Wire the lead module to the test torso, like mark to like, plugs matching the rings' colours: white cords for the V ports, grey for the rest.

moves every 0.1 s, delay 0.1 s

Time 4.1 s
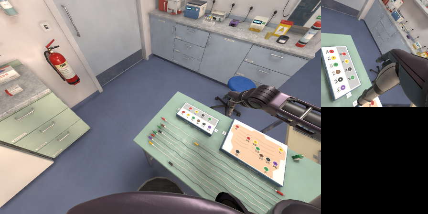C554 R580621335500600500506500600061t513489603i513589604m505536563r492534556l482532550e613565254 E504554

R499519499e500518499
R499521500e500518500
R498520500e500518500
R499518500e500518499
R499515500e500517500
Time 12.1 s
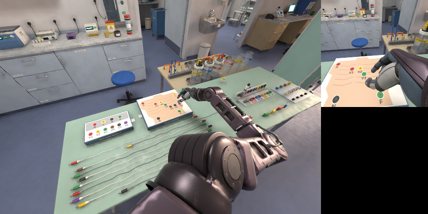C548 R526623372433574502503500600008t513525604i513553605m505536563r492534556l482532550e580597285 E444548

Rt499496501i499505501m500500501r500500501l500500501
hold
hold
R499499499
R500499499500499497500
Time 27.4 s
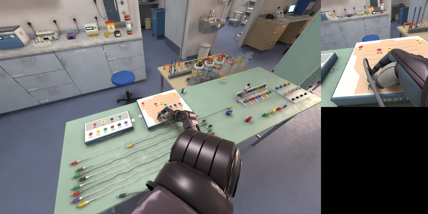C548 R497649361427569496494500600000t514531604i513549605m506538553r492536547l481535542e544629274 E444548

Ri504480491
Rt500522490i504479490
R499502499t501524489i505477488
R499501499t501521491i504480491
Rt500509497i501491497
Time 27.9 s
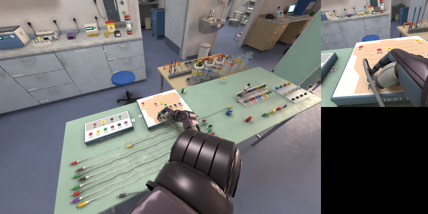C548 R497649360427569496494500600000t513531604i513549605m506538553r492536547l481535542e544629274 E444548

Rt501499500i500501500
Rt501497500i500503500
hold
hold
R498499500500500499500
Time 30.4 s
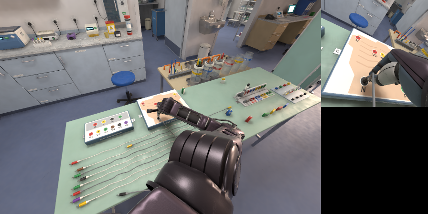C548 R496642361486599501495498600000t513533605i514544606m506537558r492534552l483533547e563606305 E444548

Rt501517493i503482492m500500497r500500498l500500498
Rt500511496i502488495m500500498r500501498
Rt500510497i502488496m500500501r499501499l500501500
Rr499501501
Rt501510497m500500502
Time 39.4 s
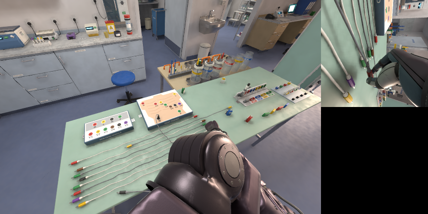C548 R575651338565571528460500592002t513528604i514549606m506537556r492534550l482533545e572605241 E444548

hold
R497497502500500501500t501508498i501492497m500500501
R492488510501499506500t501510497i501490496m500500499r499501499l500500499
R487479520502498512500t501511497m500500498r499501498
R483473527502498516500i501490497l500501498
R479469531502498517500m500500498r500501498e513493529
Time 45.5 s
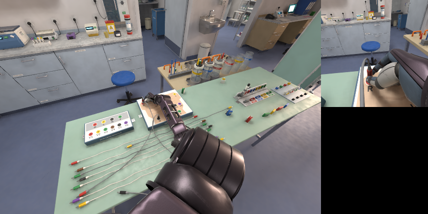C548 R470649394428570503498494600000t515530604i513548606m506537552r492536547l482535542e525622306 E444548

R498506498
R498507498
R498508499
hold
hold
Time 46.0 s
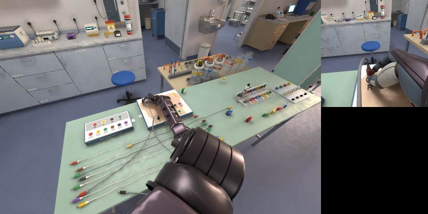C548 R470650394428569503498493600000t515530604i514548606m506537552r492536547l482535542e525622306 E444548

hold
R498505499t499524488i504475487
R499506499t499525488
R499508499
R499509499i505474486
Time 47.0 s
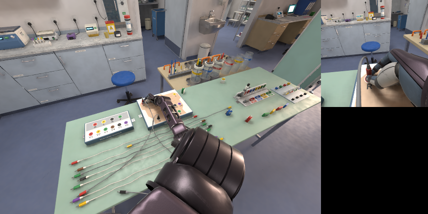C548 R470651394428569504498493600000t516530604i514547605m506537552r492536547l482535542e525622307 E444548

R498501499t497519492i504480491
R498501499t499506498i501493498
Rt501499500i500501500
Rt501497500i500503500
Rt501496500i500504500
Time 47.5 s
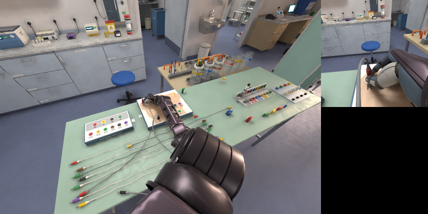C548 R470650394428570503498494600002t516529604i513549606m506537552r492536547l482535542e525622306 E444548

Rt500497500
hold
Rt498500500i499502500m500500502r500500501l500500502
R499497499500500499500t497500500m500499506r500498505l500499502
R498492499500500493500m500499504r500499504l501498505
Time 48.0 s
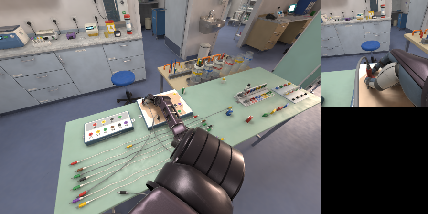C548 R470651393429570503498494600007t516525604i513553606m506537553r492536547l481535543e525623306 E444548

R497487498499500486500m500500506r500498506l500499503
R497484498499500483500t499500500l501498503
R497483499499500482500m499500504r500499504l501499502
R497483499499500482500r500500502l501499502
R497485499499500483500t499504500i501493499m500500502r500500502l500501503
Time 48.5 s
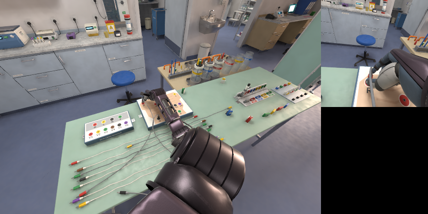C548 R469644393450586502496496600007t513525604i513554606m505537561r492534554l482532548e523620309 E444548

R497487500499500482500r500500501l500501502
R497490499498500482500m500500501
R497494499499500482500t500504500i501496500
R497498499499499484500i500497500
R499499499499500490500t500503500i500496500
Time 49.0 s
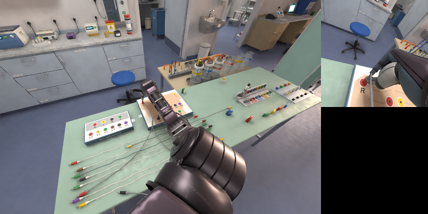C548 R469640393480598500496499600000t513530604i514546605m505536562r492534556l482533550e519615316 E444548

R500501499t500504500i500496500
R500504499t500504500i501496499
R500507499t500505500i501495499
R500510498t500505500i501495499
R499513498t500504499i500499500
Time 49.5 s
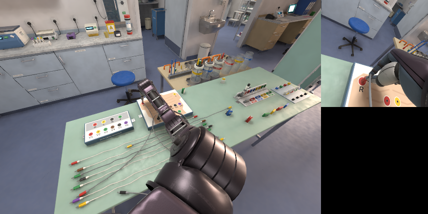C548 R469641393486599499496500600000t513532605i514542605m505536562r492534556l482533550e517614318 E444548

R500515499t501514495i502490496m500500499r500500499l500500499
R500518499t503524489i504481490m500500497r500500497l500500498
Rt503526488i504480489
R499516499t503523490i502483491m500500497l501500498
Ri503484491m500500497r500500498l501500498
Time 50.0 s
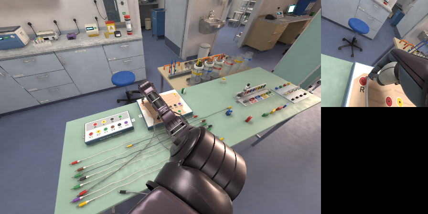C548 R469643395485599500496499600000t507541602i515536603m505536560r492534553l482533548e516614318 E444548

Rt508514494i503486492r500500498
Rt507514493i503487492m500500497r500500498l500500498
R499511493t507515493i503485491r500500498l500500498
R499507493t507515492i503484490r500500498
R499502493m500500498
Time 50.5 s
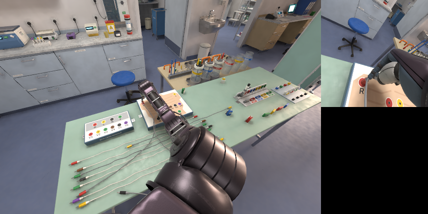C548 R469643394485599500496499600000t508545600i516534602m505537557r492534550l482533545e516614318 E444548

R500502494499499499500t507507496i502491494m500499500r500501500
Rt505492502i499506501m500499503r500500503l500500502
Rt505481504i497517502m500500503l500500503
Rt505480505i497519503m500501503r500499503
Ri497520503m500500504
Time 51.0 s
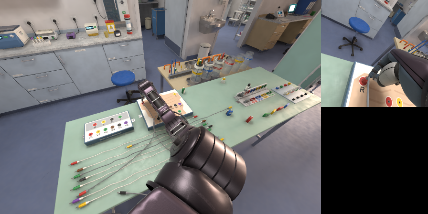C548 R469643393486599499496500600000t507540601i515540602m505537559r492533552l482533547e517614317 E444548

R500502498i497517502m500500502r500500502l500500501
Ri499504500l500500501
R500498499i500498500m500499501l500500501
R502491499r500500501l500500502
R505486499i500497500
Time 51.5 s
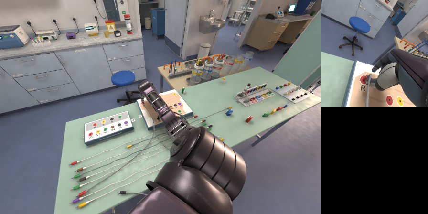C548 R469643393486599499495500600009t513525605i512556605m505537562r492533554l482533549e517614317 E444548

R504489499i500498500
Rr500501501
hold
hold
R502484499501499498500
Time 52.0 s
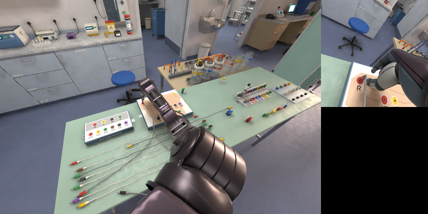C548 R470639393486599499496500600008t513525605i513554605m505536563r492534556l482533550e518614318 E444548

R507470500503498496500e524480518
R524472501506497492500e549468523
R543482502507497489500e561464517
R552491502507496488500e562461510
R553496501506495488500e559457504
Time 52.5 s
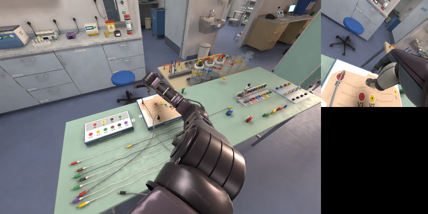C548 R483629394499600508491492599008t513525605i513554605m505536563r492534556l482533550e535603325 E444548

R552499498505494488500e551463496
R552499495505494488500e542476488
R551500491505495487500
R552500488504495486500
R552501485503495486500
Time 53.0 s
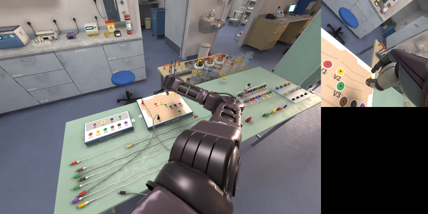C548 R512628393520596519478486596008t513525605i513554605m505536563r492534556l482533550e561588321 E444548

R552502482503495486500
R551505479503496485500
R548510478502496485500
R543518476501496485500
R538526474501497485500e511517462
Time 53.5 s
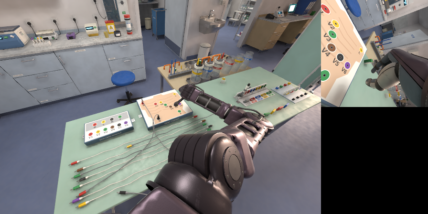C548 R540631383542587526466488593008t513525605i513554605m505536563r492534556l482533550e576590303 E444548

R530534473500498485500e504522465
R521539474500498485500e501518473
R515535478499498486500
R510528482499499489500
R505516490499500493500
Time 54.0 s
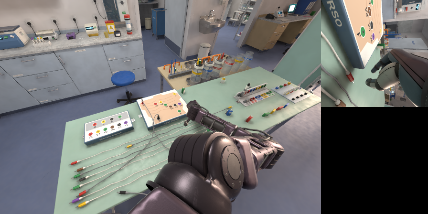C548 R555648370562573529460499591008t513525605i513554605m505536563r492534556l482533550e579598287 E444548

R500505497
hold
hold
hold
hold
R500499500500499505500
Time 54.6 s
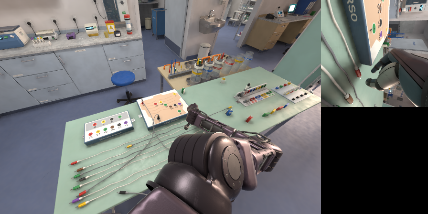C548 R555651369565571528460501592008t513525605i513554605m505536563r492534556l482533550e578600286 E444548

R502498500498498510500
R503498500496497514500e506494491
R502498501496497517500e504499488
R503497501495499518500e502501489
R503497501494499518500e502500493
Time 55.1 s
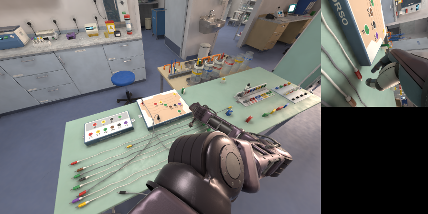C548 R556651369545585526457496590008t513525605i513554605m505536563r492534556l482533550e580598282 E444548

R502498501493499518500e502498498
R502498501492500518500e501498502
R502498502490501517500e499500505
R502498502490501516500e496503508
R501498502489500515500e495504510
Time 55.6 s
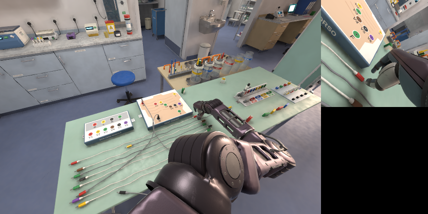C548 R557650370515598511458496591008t513525605i513554605m505536563r492534556l482533550e581597281 E444548

R501500502490500513500e493505511
R500511501494500507500
R499522500
R498524499
R498518499500500500500
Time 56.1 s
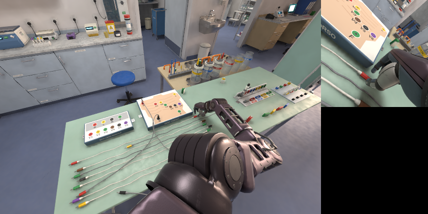C548 R558656370500600500459500591008t513525605i513554605m505536563r492534556l482533550e577601284 E444548

R498510499
hold
hold
Rt500505500i501495500
hold
Rt500506500i501494500
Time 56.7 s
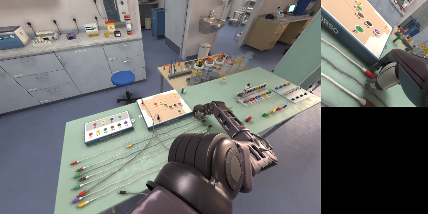C548 R558660370500600500459500591008t512525605i513554605m505536563r492534556l482533550e576603285 E444548

Rt500506500i501494500
R499501499t500503500i501493500
Rt501505498i501494498m500500499r500500499
Rt501510496i502490496m500500498r500500498l500500498
Rt501514495i502487494m500500497r500500497
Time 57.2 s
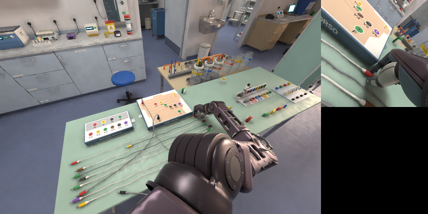C548 R558659370500600500459500591002t513529605i513550607m505536563r492534556l482533550e576603285 E444548

R498500499i502489495l501500498
R498495499t501514495i502487495m500500497r500500498l501500498
R498488500r500500498
R498478500t502513496i501489496m500500497r499500498l500500498
R499473499t502509498i501492498r499500498l500500498
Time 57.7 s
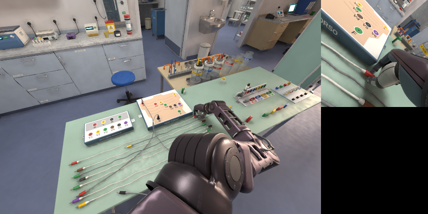C548 R558657370500600500459500591000t512530604i514549605m505537559r492534552l483533547e577602284 E444548

R499480499t502507498i501494498m500500497r500500498
Rr500501498l500501499
R499499500t501507498
hold
hold
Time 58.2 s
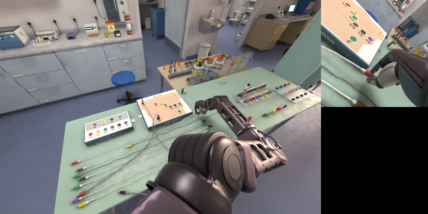C548 R558650370500600500459500591001t513529605i514550606m505537555r492535549l482534545e579599284 E444548

R500511495500501500500t501508498i501492498m500500501
R502522491t501509497m500501500
R501522492500501500500i501491497l500500499
R500516496500501500500t501507498i501493498
R499509499t500502499i500498499m500499500l501500500
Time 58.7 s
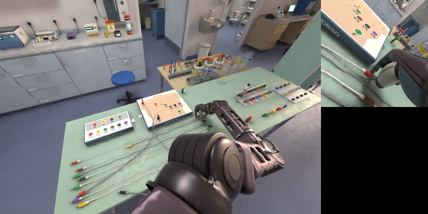C548 R559657367500600500460500592001t513530605i514550606m505537555r492535549l482534545e578602282 E444548

Rt500499500i500501500l500500501
Rt500497500i500503500
Rt500495500i500505500
Rt500493500i499507500m500500502r500499502l500499502
Rt500495500i499505500r500499504l501499502
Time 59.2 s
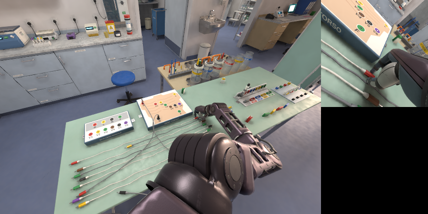C548 R559659367500600500460500592005t513527605i514552606m505536555r492535549l482534545e577603282 E444548

Ri499502500m500500506r500500503l501499503
Rr500500503l501499502
hold
Rr500500502l500500502
R499497499m500500501r500500502l500500501
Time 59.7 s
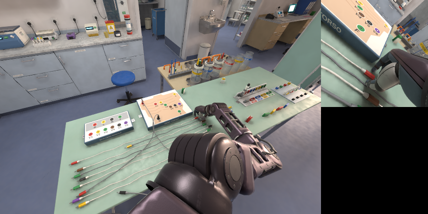C548 R559659367500600500460500592012t512522605i513557606m505536561r492534554l482532549e577603282 E444548

R499495499t500502499i500497499l500500501
R499495500t501507499i501492498
R498494500500500498500t500501500i500498500
R497493499502500493500t501505499i501494499
R497493499505500488500t501510497i502490497m500500498r500500497l500500498
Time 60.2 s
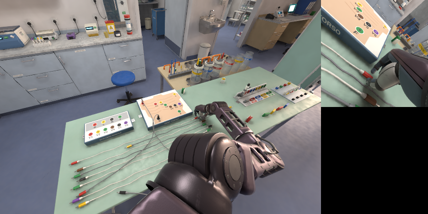C548 R559657367502600500460501592006t513526604i513552605m505536562r492534555l482532550e578602281 E444548

R496494498507500485500t500499500i500501500m500501500r500500501l500501500
R496495498507500484500t499497501i499505501r500500501
R495495498507500484500l500500501
R495495499507500483500m500500501
R495496498507500483500
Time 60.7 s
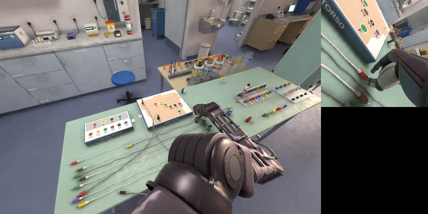C548 R558654367530595512460500592007t513526604i513553605m505537562r492534556l482533550e577604278 E444548

R495497498507500483500
R495498498507500483500
R495497499508500483500
R495498498507500484500
R496499498506500485500
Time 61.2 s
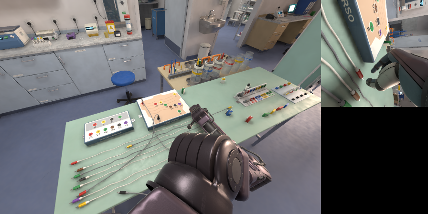C548 R557652366557578524461500592007t512525604i513553605m505537562r492534556l482533550e571612275 E444548

R497499499504500491500
hold
hold
hold
R502511501500498500500
R504522502500496500500
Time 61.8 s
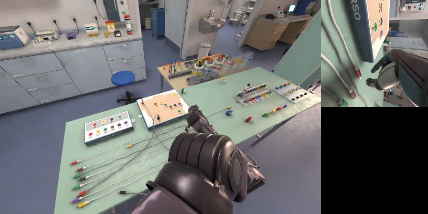C548 R557651366565571528461500592007t512525604i513553605m505537562r492534556l482533550e568615273 E444548

R503522501500496500500
R500516500
R499508499
hold
hold
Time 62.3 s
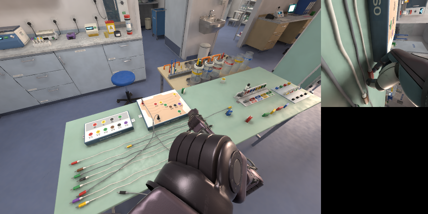C548 R558660367564571531456500590007t512525604i513553605m505537562r492534556l482533550e566616272 E444548

Rt501505500i501496500
hold
Ri501495500
Rt500504500i500494500
Rt500504500i501493500
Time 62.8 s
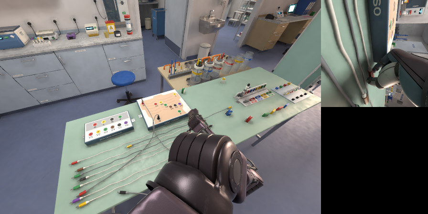C548 R558660367563571531456500590003t512529604i513552606m505537562r492534556l482533550e566616272 E444548

Rt501502499i501496498
Rt501507498i501492497m500500498r500500498l501500499
Rt501510496i502488495m500500497l501500498
R500500499r500500497
R500495499t501510497m500500497l501500498
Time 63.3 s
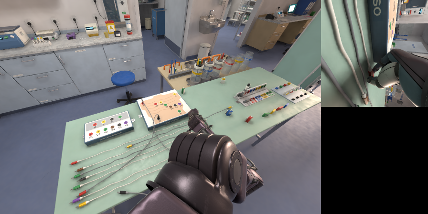C548 R558660367563571531456500590000t512531604i513551606m506537560r492534554l482533548e567616272 E444548

R499489499i502488496m500500497r500500498l501500498
R499480500t501507498i501492498r500500498
R499476500t501505499i501495499m500500497r500500498l500500498
R498484500r500500498
Rm500500499r500501499l500501499
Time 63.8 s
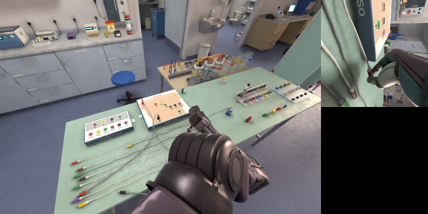C548 R558652367563571531456500590001t513530605i513550606m506537556r492534551l483533546e569613273 E444548

Rl500501500
R499499500
R498498500t501507498i501492498m500500501
R497492503501499505500t501510496i502489496m500500499r499501499l500501499
R495484507501498511500t501511496m500500498r499501498
R492477511502498516500t501512496i502488496l500500498
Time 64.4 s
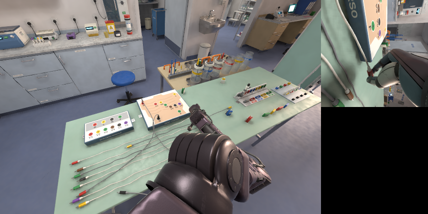C548 R557649368559574532456497590001t513530604i514550606m506537556r492535550l482534545e570612273 E444548

R490473513502498518500m500500498r500501498l500500498
R488470516502499518500m500501498r500501498
R486471516502499518500
R483474517501500519500
R480477517500501519500
